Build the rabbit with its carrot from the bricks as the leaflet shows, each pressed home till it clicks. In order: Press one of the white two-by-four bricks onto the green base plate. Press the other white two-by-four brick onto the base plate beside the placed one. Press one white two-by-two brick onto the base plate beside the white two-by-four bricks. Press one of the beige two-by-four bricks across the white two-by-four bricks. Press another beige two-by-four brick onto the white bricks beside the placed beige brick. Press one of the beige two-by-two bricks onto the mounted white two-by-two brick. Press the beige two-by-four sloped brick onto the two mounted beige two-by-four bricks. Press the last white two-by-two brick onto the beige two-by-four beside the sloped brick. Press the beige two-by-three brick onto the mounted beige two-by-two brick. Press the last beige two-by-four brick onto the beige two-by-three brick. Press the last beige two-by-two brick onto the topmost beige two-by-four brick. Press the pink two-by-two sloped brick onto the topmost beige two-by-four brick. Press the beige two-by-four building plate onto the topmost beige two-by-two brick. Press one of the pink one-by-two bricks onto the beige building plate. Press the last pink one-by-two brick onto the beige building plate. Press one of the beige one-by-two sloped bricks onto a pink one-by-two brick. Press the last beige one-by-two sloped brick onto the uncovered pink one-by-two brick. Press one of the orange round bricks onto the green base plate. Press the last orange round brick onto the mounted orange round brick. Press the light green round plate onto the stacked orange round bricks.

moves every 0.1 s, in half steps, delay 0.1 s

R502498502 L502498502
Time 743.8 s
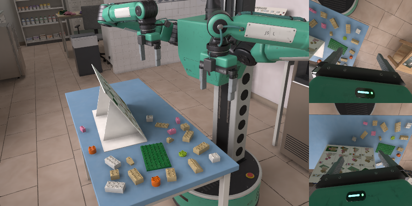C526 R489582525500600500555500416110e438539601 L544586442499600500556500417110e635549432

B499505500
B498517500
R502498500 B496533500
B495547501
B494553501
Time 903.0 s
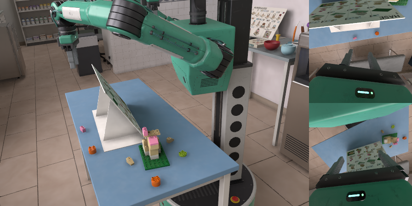C526 R490546547500600500514500401110e452511629 L407575515500600500502500400048e469524449

B511497483
hold
hold
hold
hold
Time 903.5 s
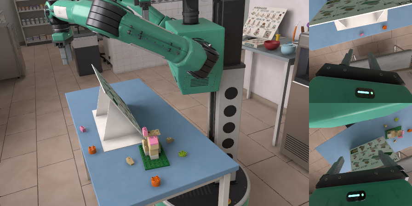C526 R487546550500600500510500400110e451511632 L402574522499600500498500400048e463524452

hold
hold
hold
L504500501
L502514498500496500500
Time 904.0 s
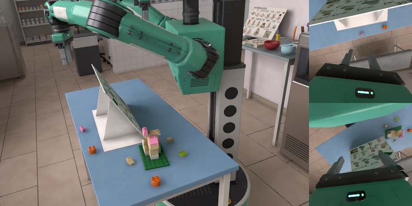C526 R486546550500600500510500400110e451511632 L402575522500600500498500400048e463524452

L500532498500490498500
L503556496501484496500
L503578496501478494500e484530496
L503600494501472492500e481540495
L505616495501468492500e479548495
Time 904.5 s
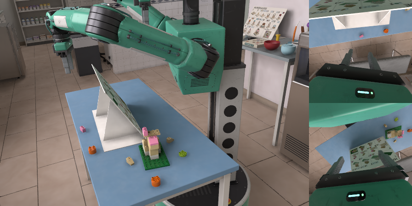C526 R486546550500600500510500400110e451511632 L401589521503600501512500401048e460531451

L503626492501464492500e477556494
L503626492503464492500e476558496
L503624494503464492500e479562495
L503622494503466492500e478566499
L503614496503468492500e482564497
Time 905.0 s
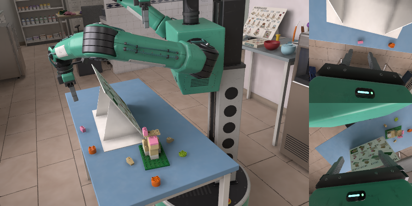C526 R486546550500600500510500400110e451511632 L402623520510599505543500410048e454546449

L503600496505470495500e484558500
L502580498505476497500e488546502
L502562498503482496500
L502538500502488498500
L502520500
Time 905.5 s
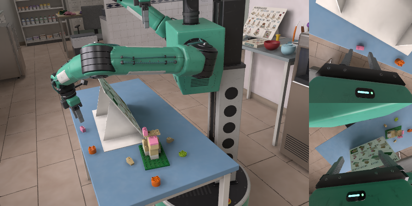C526 R486546550500600500510500400110e451511632 L402646519514598511562500422048e452557449

L502506502500498500500
hold
L502498500
hold
L502498500
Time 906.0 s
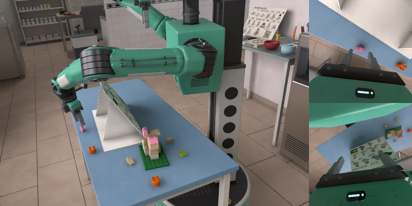C526 R486546550500600500510500400110e451511632 L402647519514598511564500423048e451558449

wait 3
L505510505
L507524507500502500500
L505534507
L503534505
L504528501
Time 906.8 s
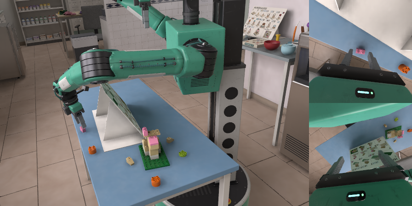C526 R486546550500600500510500400110e451511632 L402654520514598511563500422048e450562450

L502518500
L500508500
L502502500
hold
L502498500500500500460
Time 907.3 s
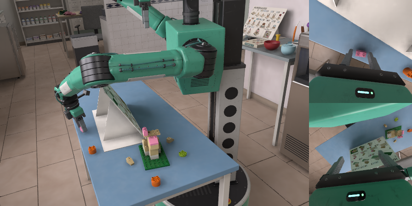C526 R486546550500600500510500400110e451511632 L402657520514598511563500422048e450563450

L500498500500500500460
L502498500500500500460
L502498500500500500469
Le499496504
hold
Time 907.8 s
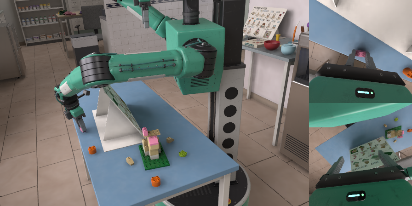C526 R486546550500600500510500400110e451511632 L402657520514598511563500422030e450563451

hold
hold
L502484500
L500466500
L500448500500502500500
